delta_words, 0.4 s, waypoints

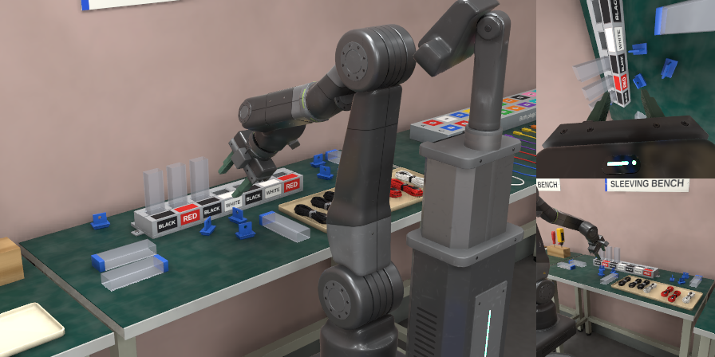R -88 604 1598, -53 75 40, 48 65 -59, 55. Base. Camera 739, 0 35 94, 100 1 0

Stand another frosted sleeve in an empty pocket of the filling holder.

R right 60 down 20 near 10 tipnear 16 cw 27 tipleft 16 B500499500
